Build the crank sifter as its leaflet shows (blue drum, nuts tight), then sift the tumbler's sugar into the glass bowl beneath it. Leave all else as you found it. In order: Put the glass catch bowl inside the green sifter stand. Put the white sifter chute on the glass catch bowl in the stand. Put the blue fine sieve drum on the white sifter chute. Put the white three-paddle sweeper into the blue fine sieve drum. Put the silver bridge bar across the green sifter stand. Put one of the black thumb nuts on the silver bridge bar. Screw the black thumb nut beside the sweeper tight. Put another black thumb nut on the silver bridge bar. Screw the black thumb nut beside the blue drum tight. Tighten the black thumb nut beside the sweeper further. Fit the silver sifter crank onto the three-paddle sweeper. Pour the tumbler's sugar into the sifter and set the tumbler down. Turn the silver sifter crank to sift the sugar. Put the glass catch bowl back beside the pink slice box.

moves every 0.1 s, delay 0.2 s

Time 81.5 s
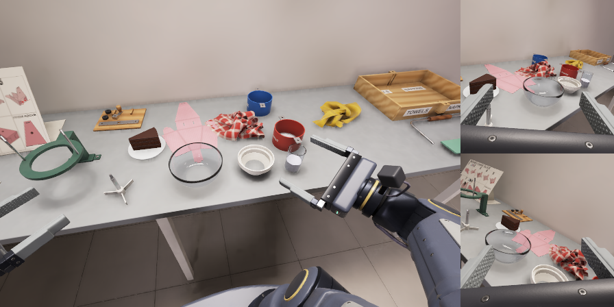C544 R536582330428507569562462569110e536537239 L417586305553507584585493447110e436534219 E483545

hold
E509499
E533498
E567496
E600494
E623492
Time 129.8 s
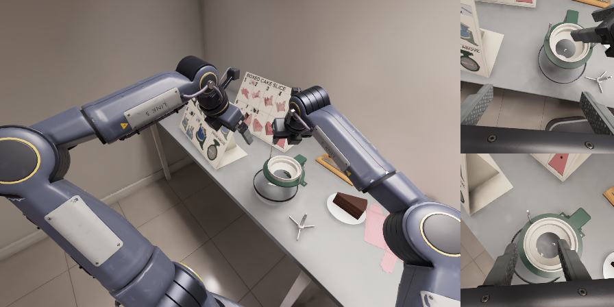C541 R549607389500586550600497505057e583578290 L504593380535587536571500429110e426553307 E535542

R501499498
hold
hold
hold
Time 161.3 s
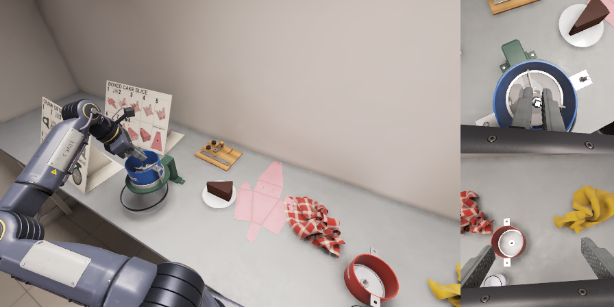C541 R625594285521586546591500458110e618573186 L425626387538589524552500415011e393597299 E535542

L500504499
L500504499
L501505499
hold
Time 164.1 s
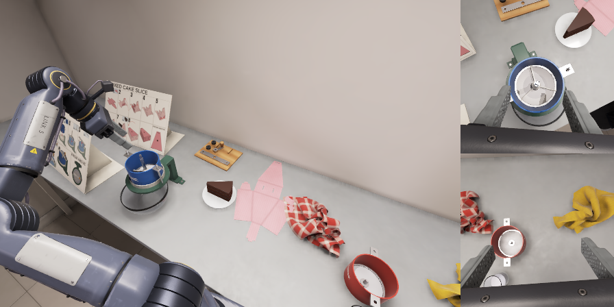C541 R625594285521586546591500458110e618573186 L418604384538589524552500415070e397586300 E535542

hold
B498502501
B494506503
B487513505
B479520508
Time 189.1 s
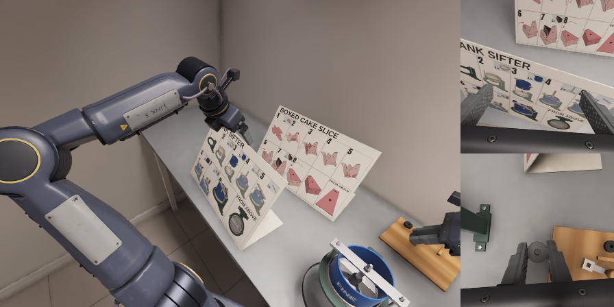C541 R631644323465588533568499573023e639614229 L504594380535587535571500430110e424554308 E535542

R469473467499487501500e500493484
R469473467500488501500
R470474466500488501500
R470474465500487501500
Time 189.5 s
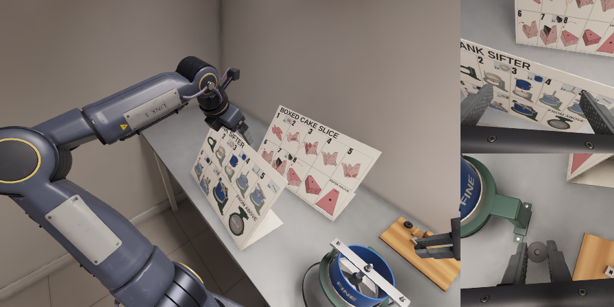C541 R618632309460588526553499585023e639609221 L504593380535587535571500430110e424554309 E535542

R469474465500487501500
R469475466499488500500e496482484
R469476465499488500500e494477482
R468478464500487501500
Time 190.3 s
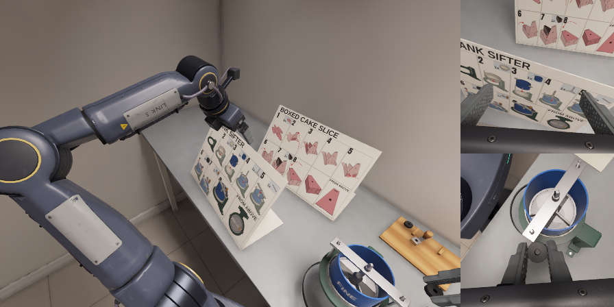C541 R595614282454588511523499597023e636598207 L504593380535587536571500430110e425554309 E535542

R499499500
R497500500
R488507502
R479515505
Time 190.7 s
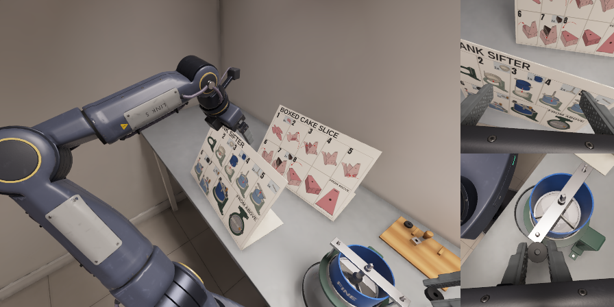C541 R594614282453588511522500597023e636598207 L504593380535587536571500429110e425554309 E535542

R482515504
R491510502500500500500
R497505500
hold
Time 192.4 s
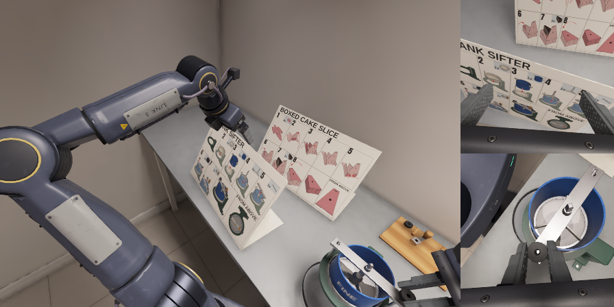C541 R587623283453588510522500598023e637601208 L504593380535587536571500430110e425554309 E535542

R500505499
R499499499
hold
hold
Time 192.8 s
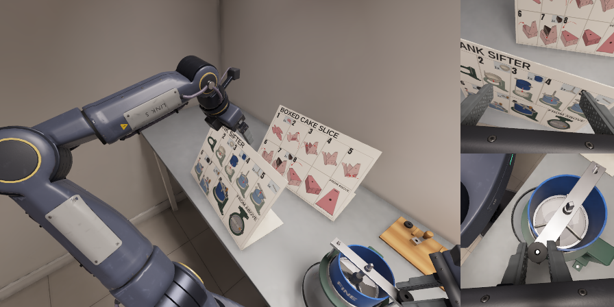C541 R588624283454588511522500598023e637601208 L504593380535587536571500430110e425554309 E535542

hold
hold
hold
R499499499500500500511
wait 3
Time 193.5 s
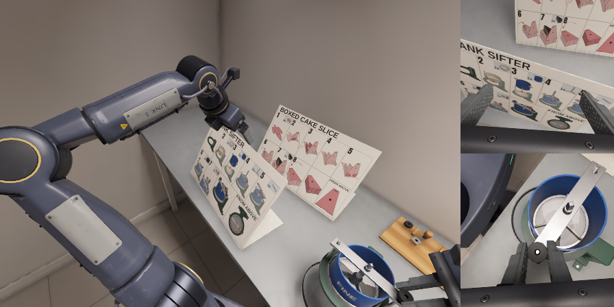C541 R587624283453588511522500598024e637601208 L504593380535587536571500430110e425554309 E535542

R500500499500500499500
R501501499499499494500
R500501499498497488500
R500501499497497484500
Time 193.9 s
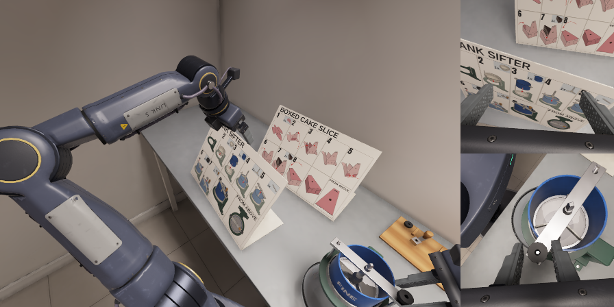C541 R588624283455589510522500598034e637600209 L504593380535587536571500430110e425554309 E535542

R501501499497497483500
R501501498497496483500
R501501498498496484500
R501501499498497484500
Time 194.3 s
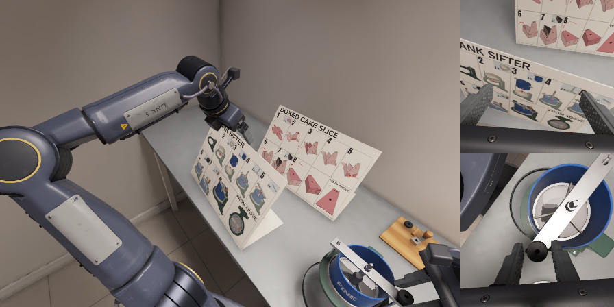C541 R588625283476597505517500599034e634589214 L504593380535587536571500430110e425554309 E535542

R501500499498495484500e488472511
R500500499499480490500e491480507
R499499499500463496500e495490502
R500499499500455500500e497495499
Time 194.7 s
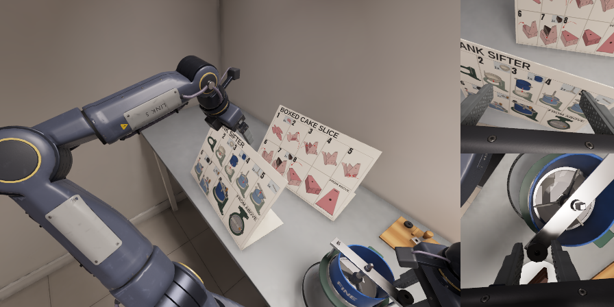C541 R589625283499600501507499600034e630579218 L504593380535587536571500430110e425554309 E535542

R500499499500453500500e501501501
R500500499500454500500e502503501
R499500499500453500500e499498499
R499499498500452500500e498497498
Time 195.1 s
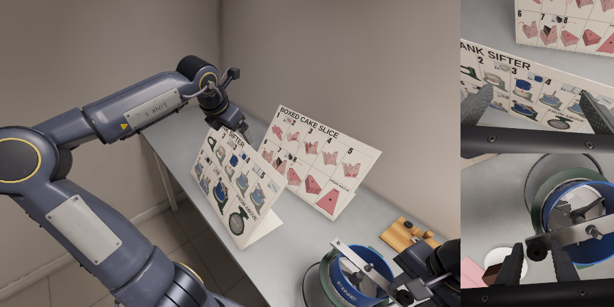C541 R589625283500600500445500583034e630579218 L504593380535587536571500429110e425554309 E535542

R500499498500453500466e501502501
R500500499500453500500
R500500500500455500500
R500500499500470500500
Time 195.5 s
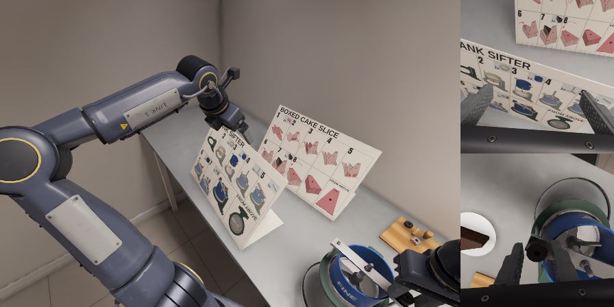C541 R589625283500600500404500527034e631580219 L504593380535587536571500430110e425554309 E535542

hold
hold
hold
hold
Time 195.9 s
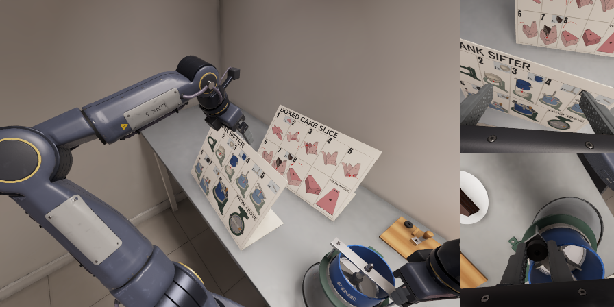C541 R589625283500600500400500492025e633584221 L504593380535587536571500430110e425554309 E535542

hold
R499499499500521500500
R499500499500544500500
R499500499500553500500
R499500499500553500500
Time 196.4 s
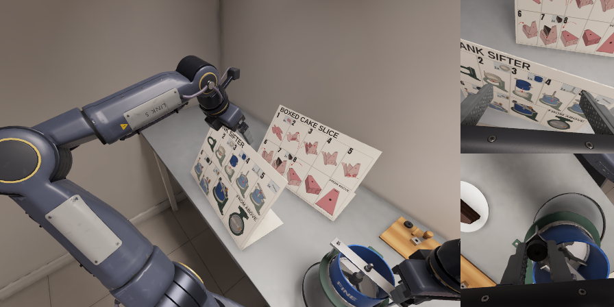C541 R589625283500600500403500524025e630579218 L504593380535587536571500430110e424554309 E535542

R499500499500553500500
R499500499500553500500
R499500499500553500500
R499500499500553500500
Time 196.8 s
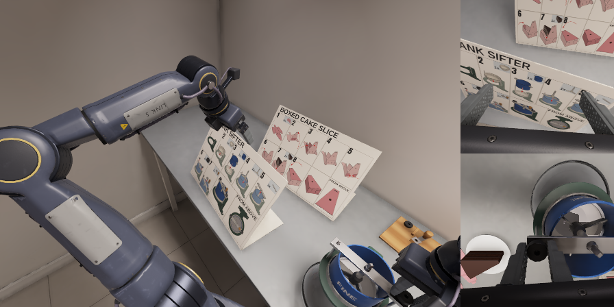C541 R589625283500600500449500586025e622566212 L504593380535587536571500430110e425554309 E535542

R499500499500552500500
R499500499500552500500
R499500499500554500500
R499500499500553500500
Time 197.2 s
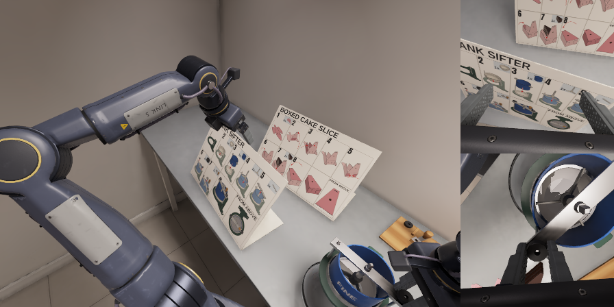C541 R589626283500600500526500597025e611554209 L504593380535587536571500430110e425554309 E535542

R499500499500553500500
R499500499499554500500
R499500499499552500500
R499500499500552500500
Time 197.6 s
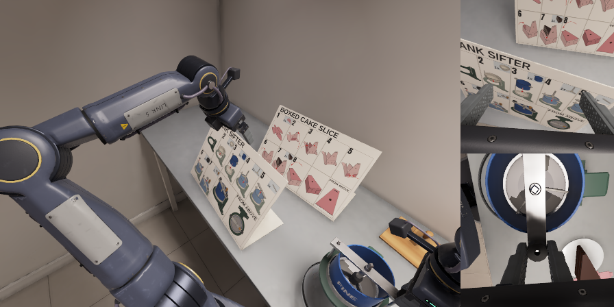C541 R589626283500600500588500548025e599546209 L505593380535587536571500430110e425554309 E535542

R499500499500553500500
R499500499500554500500
R499500499500553500500
R499500499500552500500
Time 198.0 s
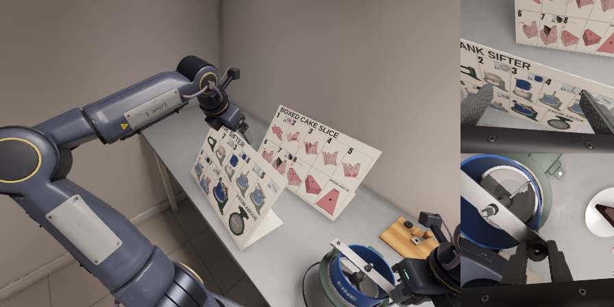C541 R589626283500600500596500471024e593542209 L505593380535587536571500430110e425554309 E535542

R499500499500553500500
R499500499500553500500
R499500499500552500500
R499500499500553500500
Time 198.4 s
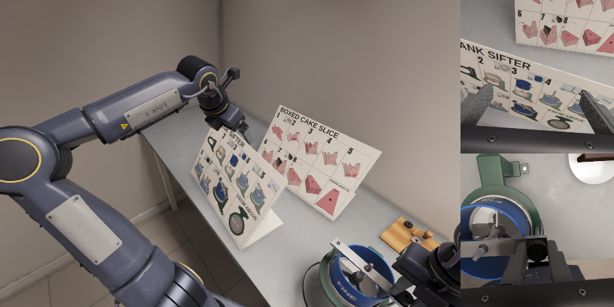C541 R589626283500600500547500411024e590541209 L505593380535587536571500430110e425554309 E535542

R499500499500553500500e501500501
R499500499500553500500
R499500499500553500500
R499500499499549500500
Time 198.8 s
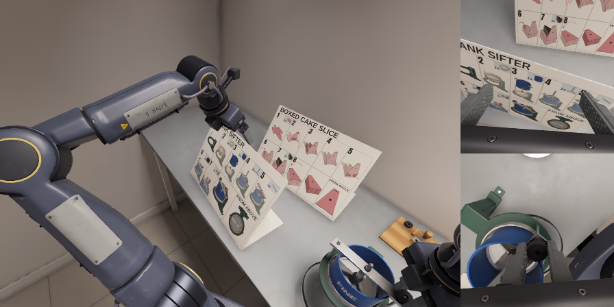C541 R589626283500600500469500405024e589540209 L505593380535587536571500429110e425554309 E535542

R499500499500531500500
R499500499500510500500
hold
hold
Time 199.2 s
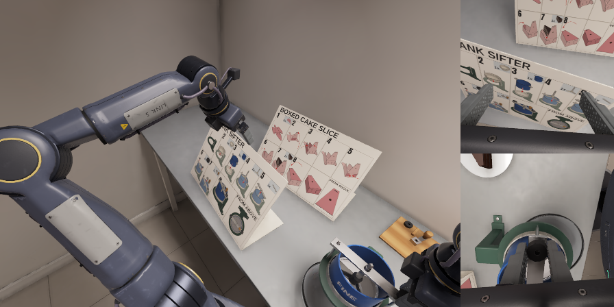C541 R589626283500600500429500429024e588540210 L505593380535587536571500430110e425554309 E535542

R499500499500494500510
R499500499500486500500
R499500499500470500500
R500499499500455500500
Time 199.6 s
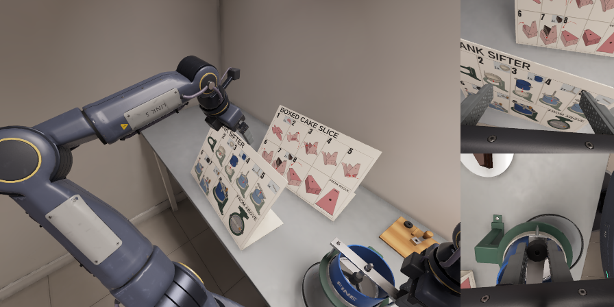C541 R589626283500600500436500423031e588540210 L505593380535587536571500430110e425554309 E535542

R500499498500449500500
R500499498500447500500
R500500499500449500500e506503499
R500500499500448500500
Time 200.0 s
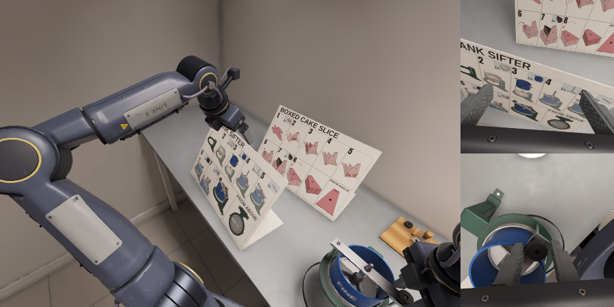C541 R589626283500600500501500400034e589540210 L505593380535587536571500430110e425554309 E535542

R500500499500448500500
R500499499500448500500
R500499499500448500500
R500499499500449500500e508504498
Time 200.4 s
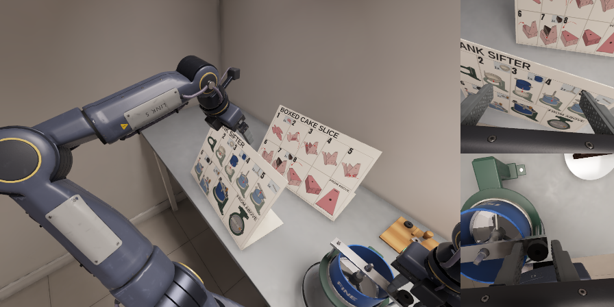C541 R589626283500600500572499431034e591541209 L505593380535587536571500429110e425554309 E535542

R500500498500449501500
R500500498500448501500
R499500499501449500500e512507498
R499500499501448500500
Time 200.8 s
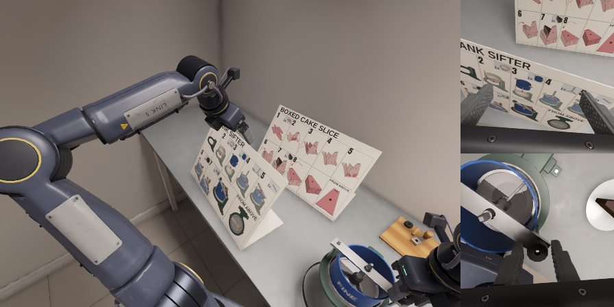C541 R589626283500600500600500500034e595543209 L505593380535587536571500429110e425554309 E535542

R500499499500448500500
R500499499500448500500
R500500499500449500500
R500500498500449500500
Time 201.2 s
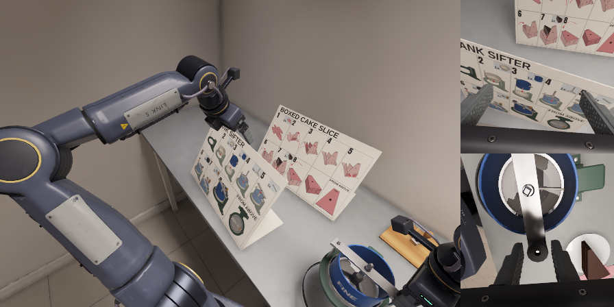C541 R589626283500600500571500571034e602548208 L505593380535587536571500429110e425554309 E535542

R500500498500449500500
R499500499500448500500
R499499499500449500500
R500499499500448500500
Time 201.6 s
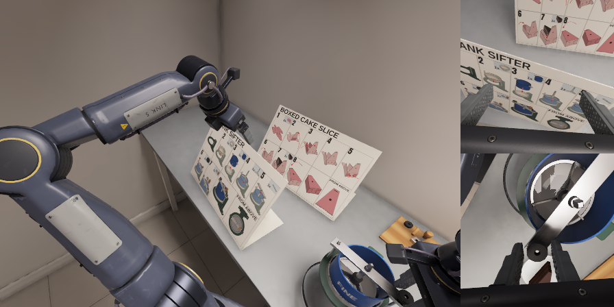C541 R589626283500600500501500600034e613557209 L505593380535587536571500429110e425554309 E535542

R500500498500448500500
R499500499500448500500
R499500499500449500500
R500499499500450500466
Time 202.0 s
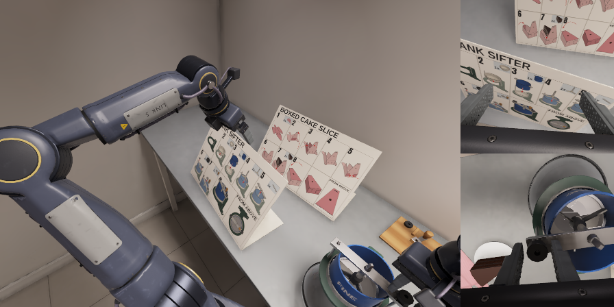C541 R589626283500600500430500571034e624569213 L504593380535587536571500429110e425554309 E535542

R500499499500449500500
R499500499500452500500
R499500499500471499500
R500500499500489499500
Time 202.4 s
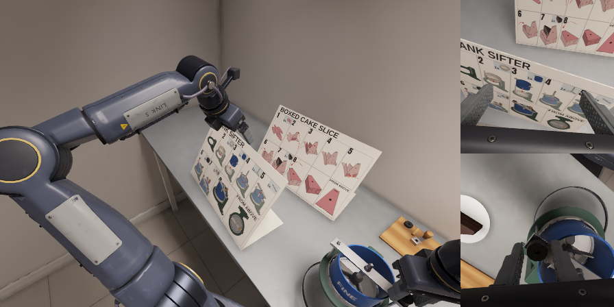C541 R589626283499600500400499505034e631581219 L504593380535587536571500429110e425554309 E535542

hold
hold
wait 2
R499500499500522500500
R499500499500544500500
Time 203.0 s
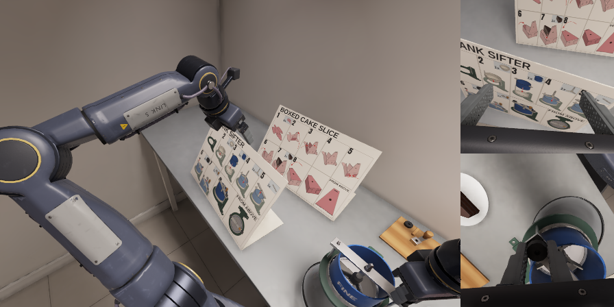C541 R589626283500600500400500495024e632582220 L504593380535587536571500430110e425554309 E535542

R499500499500554500500
R499500499500552500500e484474488
R499500499500553500500
R499500499500554500500
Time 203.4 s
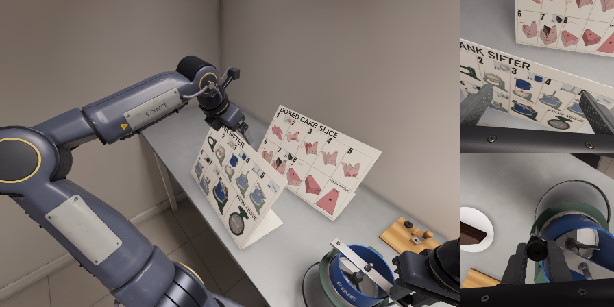C541 R589626283500600500416500554024e626571215 L504593380535587536571500430110e425554309 E535542

R499500499500553500500
R499500499500553500500
R499500499500552500500
R499500499500552500500
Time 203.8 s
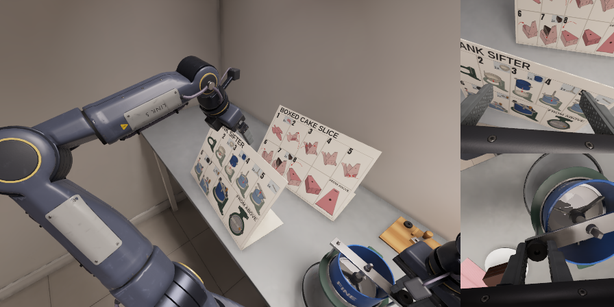C541 R589626283500600500481500598024e616559210 L504593380535587536571500430110e425554309 E535542

R499500499500554500500
R499500499499553500500
R499500499499553500500
R499500499500552500500
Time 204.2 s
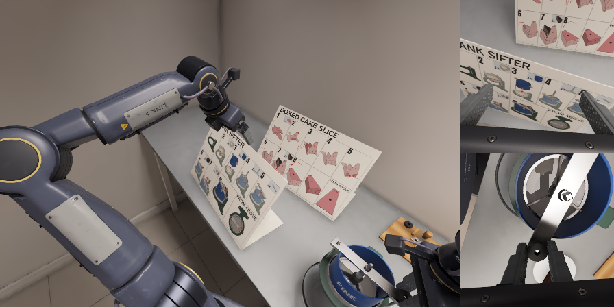C541 R589626283500600500556500583024e604549208 L505593380535587536571500430110e425554309 E535542

R499500499500552500500
R499500499500552500500
R499500499500553500500
R499500499500553500500
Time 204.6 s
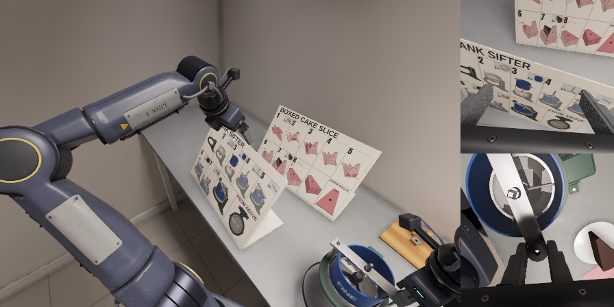C541 R589626283500600500598500518024e595543209 L505593380535587536571500430110e425554309 E535542

R499500499499553500500
R499500499499552500500
R499500499500553500500
R499500499500553499500
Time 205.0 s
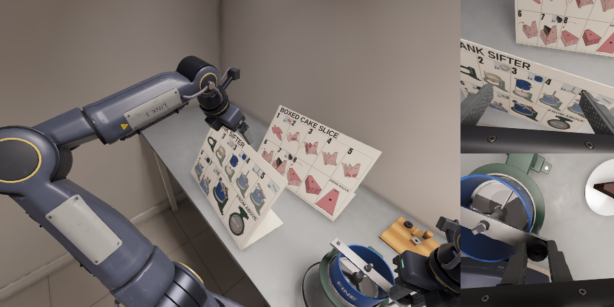C541 R589626283500600500582500442024e591541209 L505593380535587536571500430110e425554309 E535542

R499500499500553500500
R499500499500553500500
R499500499500553500500
R499500499500554500500
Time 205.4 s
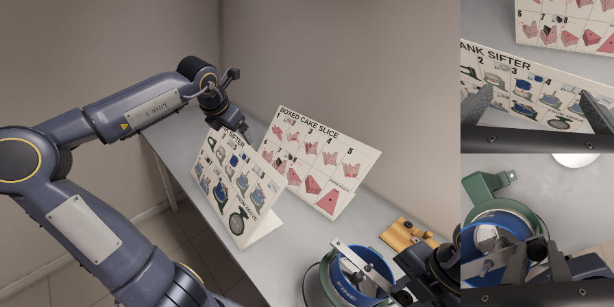C541 R589626283500600500516500401024e589540210 L505593380535587536571500430110e425554309 E535542

R499500499500554500500
R499500499500550500500
R499500499500531500500
hold
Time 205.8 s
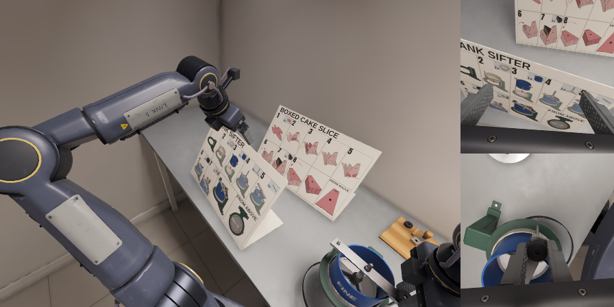C541 R589626283500600500441500420024e587540210 L505593380535587536571500430110e425554309 E535542

hold
hold
R499500499500494501510e505503500
R499500499500486501500
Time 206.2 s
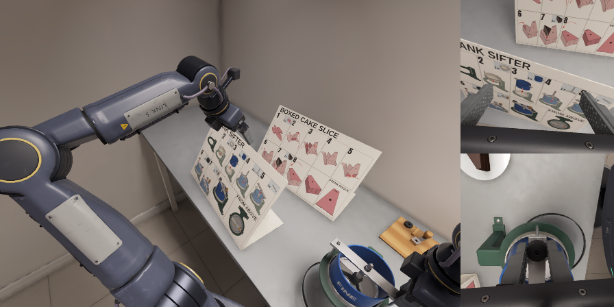C541 R589626283500600500427500432024e587539210 L505593380535587536571500430110e425554309 E535542

R499500499500470500500
R499500499500455500500
R500499498500448500500
R501499499500447500500
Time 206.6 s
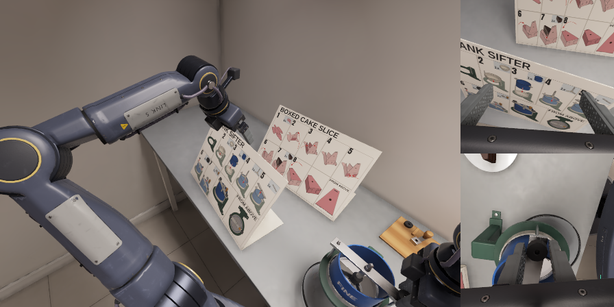C541 R589626283500600500452500412034e589540210 L505593380535587536571500429110e425554309 E535542

R500499499500449500500
R500500499500449500500
R500500499501449500500
R500500498501448500500e506503498
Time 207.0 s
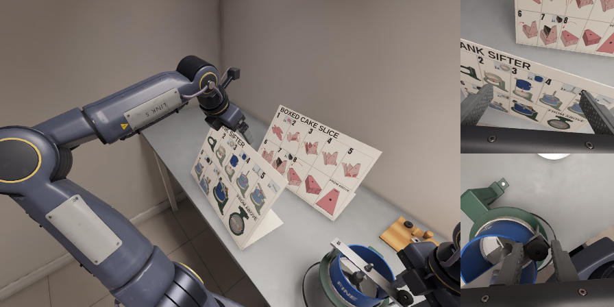C541 R589626283500600499527500404034e590541210 L505593380535587536571500430110e425554309 E535542

R499499498500449500500
R500499499500448500500
R500499499500449500500
R500500498500447500500
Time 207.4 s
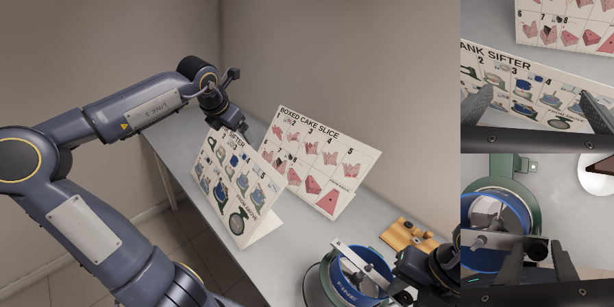C541 R589626283500600500587500450034e593542209 L505593380535587536571500429110e425554309 E535542

R499500499501448500500
R499500499501449500500e514509498
R500499499500449500500
R501499499500449500500
